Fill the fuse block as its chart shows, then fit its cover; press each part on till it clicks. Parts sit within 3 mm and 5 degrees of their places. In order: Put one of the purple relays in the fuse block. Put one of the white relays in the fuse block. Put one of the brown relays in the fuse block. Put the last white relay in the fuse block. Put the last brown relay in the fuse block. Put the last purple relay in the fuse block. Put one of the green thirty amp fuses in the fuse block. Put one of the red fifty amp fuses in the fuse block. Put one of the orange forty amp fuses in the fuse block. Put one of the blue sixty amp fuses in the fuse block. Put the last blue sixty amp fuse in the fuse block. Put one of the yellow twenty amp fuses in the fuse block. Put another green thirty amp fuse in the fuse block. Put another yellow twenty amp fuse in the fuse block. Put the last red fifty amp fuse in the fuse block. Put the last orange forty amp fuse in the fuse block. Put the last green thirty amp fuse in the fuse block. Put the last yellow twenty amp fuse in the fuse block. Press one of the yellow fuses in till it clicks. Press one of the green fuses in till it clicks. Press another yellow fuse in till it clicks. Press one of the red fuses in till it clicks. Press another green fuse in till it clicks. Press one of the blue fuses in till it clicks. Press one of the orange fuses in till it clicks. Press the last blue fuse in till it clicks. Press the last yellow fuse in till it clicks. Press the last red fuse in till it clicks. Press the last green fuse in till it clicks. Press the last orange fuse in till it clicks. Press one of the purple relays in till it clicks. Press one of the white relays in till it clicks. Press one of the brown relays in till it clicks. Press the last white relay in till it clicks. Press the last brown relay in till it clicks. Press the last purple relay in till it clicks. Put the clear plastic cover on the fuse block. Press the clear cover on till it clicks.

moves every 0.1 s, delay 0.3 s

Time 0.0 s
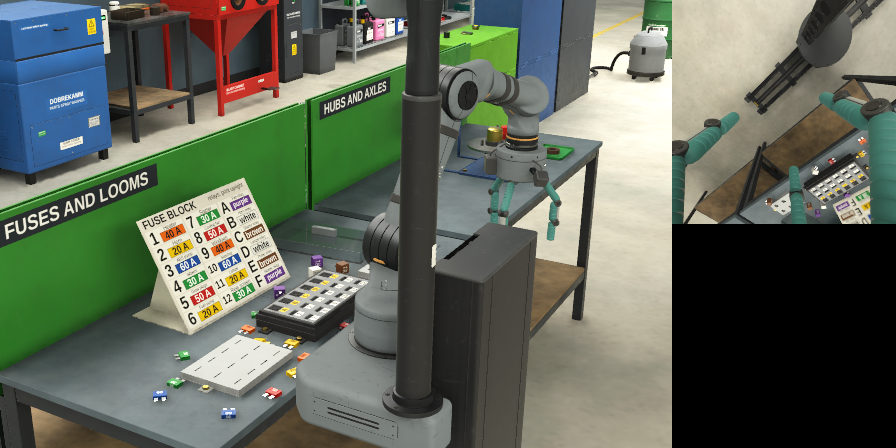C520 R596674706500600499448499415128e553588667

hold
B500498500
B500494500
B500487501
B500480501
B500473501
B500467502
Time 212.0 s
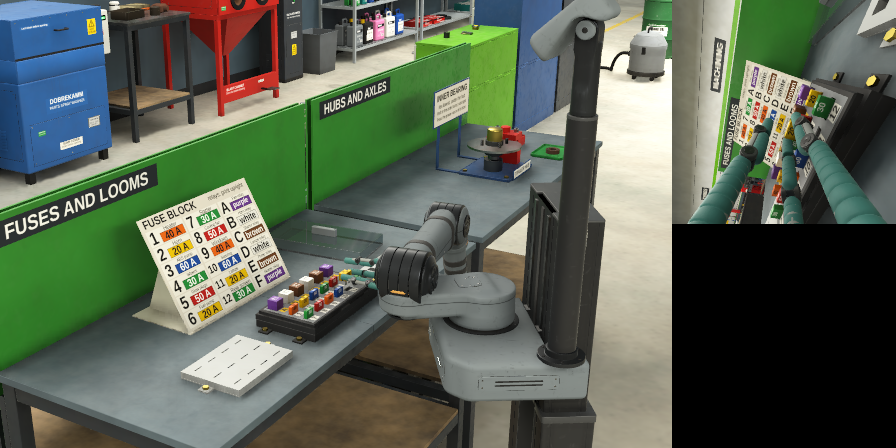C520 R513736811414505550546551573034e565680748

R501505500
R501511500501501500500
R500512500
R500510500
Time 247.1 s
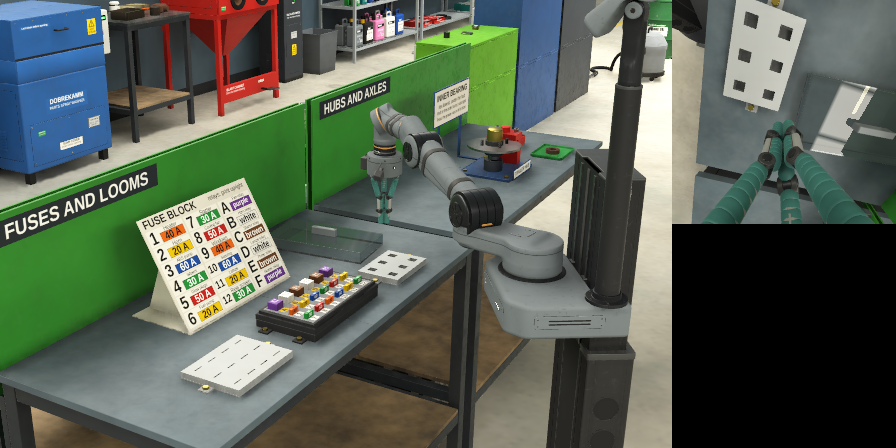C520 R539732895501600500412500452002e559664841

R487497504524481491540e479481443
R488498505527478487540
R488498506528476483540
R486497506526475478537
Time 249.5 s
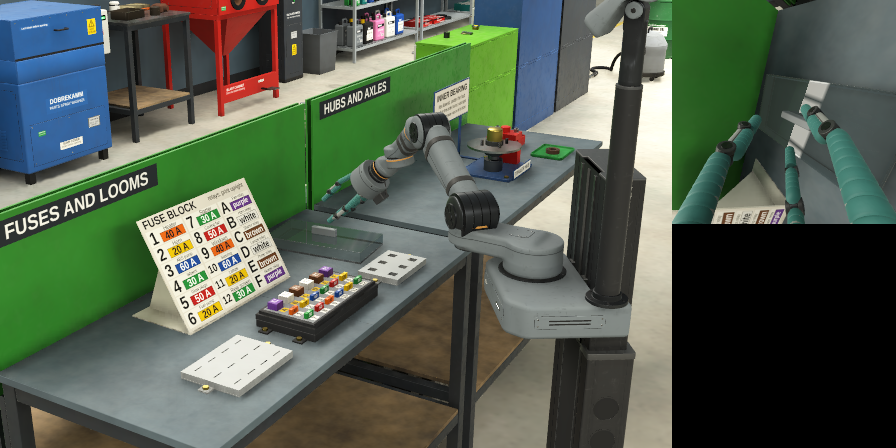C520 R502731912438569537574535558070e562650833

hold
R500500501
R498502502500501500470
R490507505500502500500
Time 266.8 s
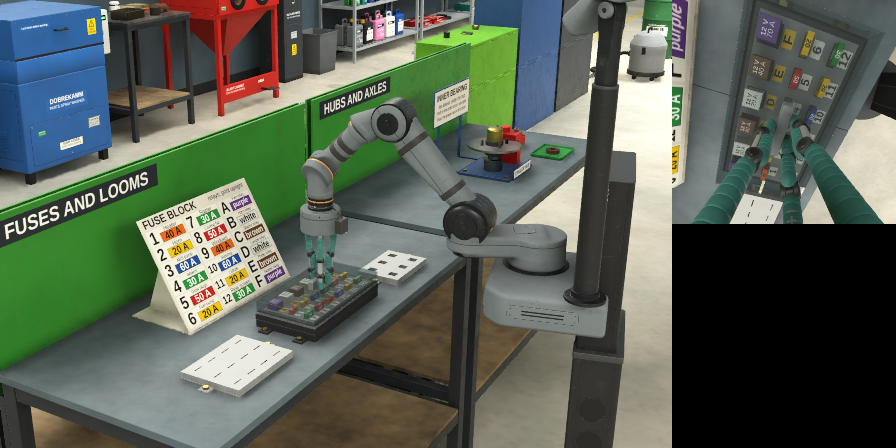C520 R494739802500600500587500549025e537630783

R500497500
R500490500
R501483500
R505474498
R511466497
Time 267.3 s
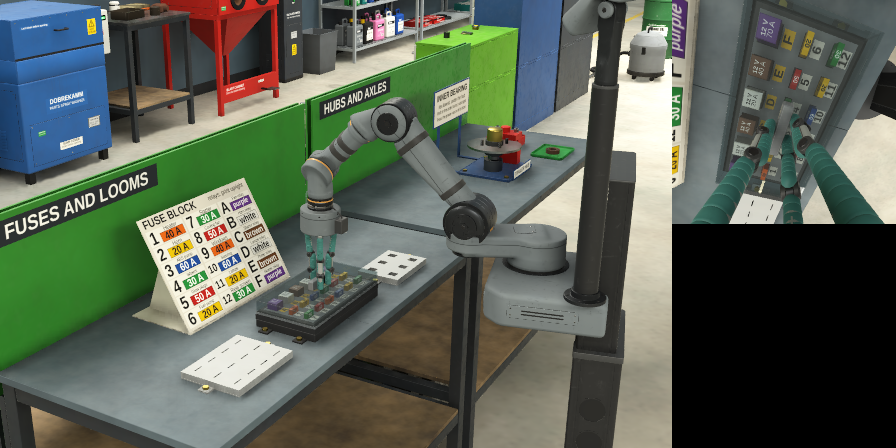C520 R494739802500600501587499549029e537630783

R519460494
R524459493
R523465493
R518473494
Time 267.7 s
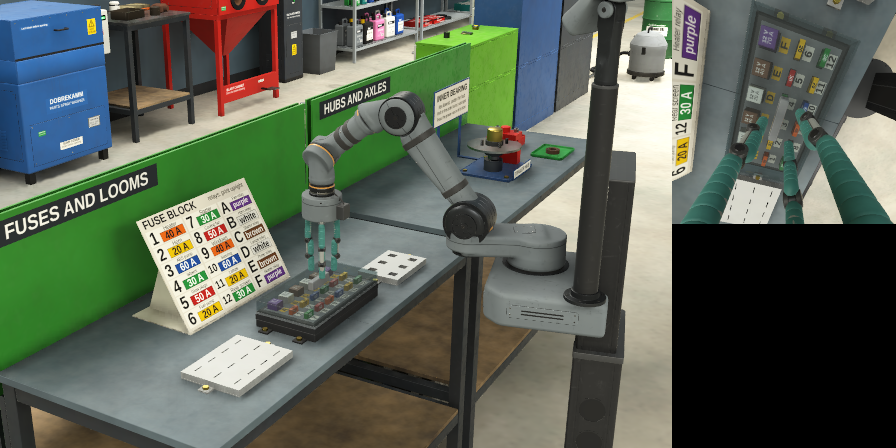C520 R496728802501600501587499548050e542625781

R510486497
R504497499
hold
hold
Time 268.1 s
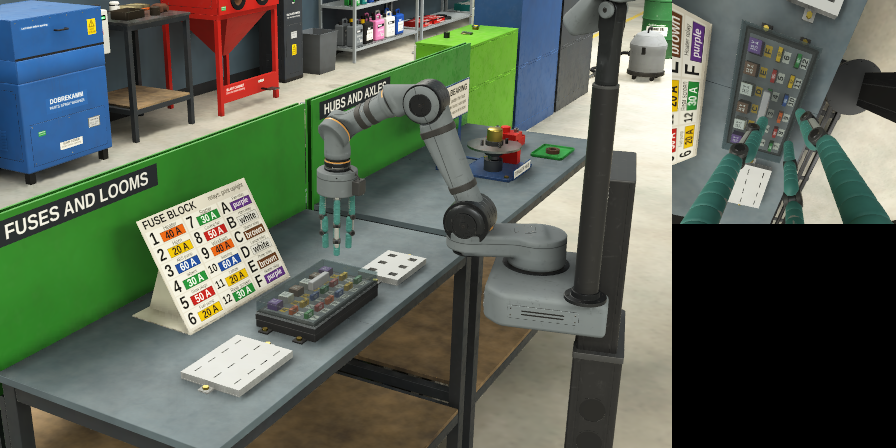C520 R505712799500600501588500548050e555617776

hold
hold
hold
hold
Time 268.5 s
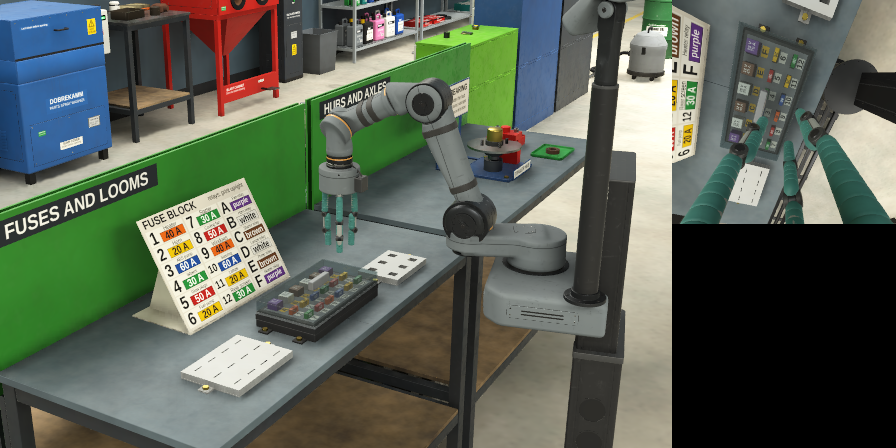C520 R506711799501600501588499548050e556617776

hold
hold
hold
hold
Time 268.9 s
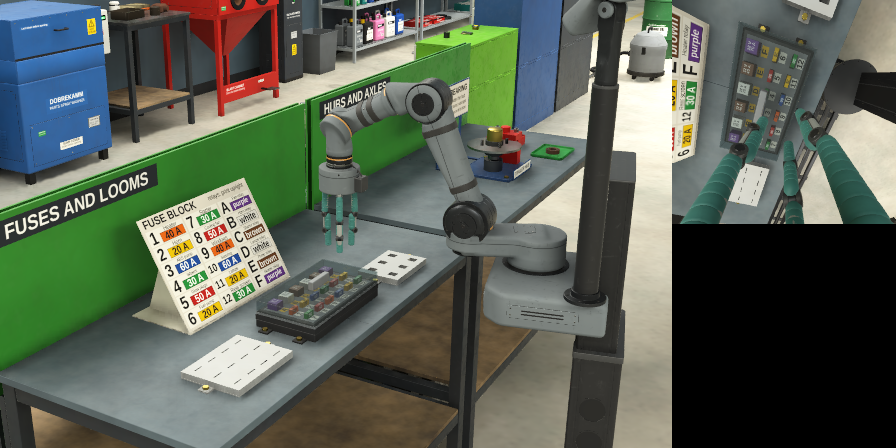C520 R506711799501600500588499548050e556617776

hold
hold
hold
hold
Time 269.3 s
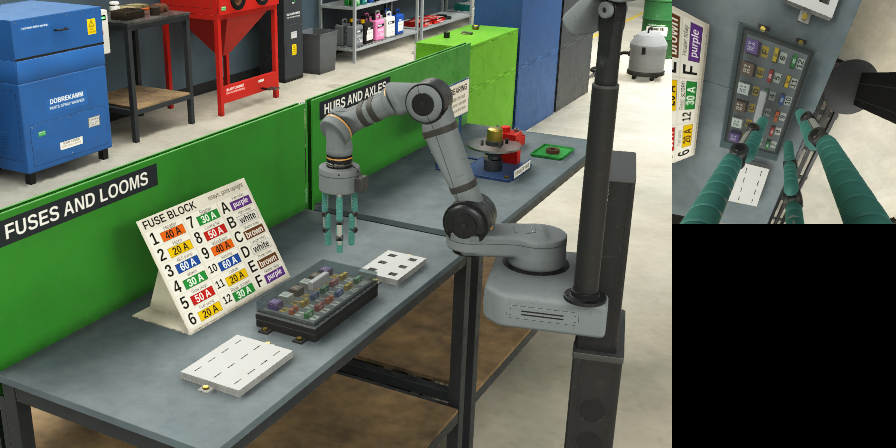C520 R506711799501600500588499548050e556617776

done
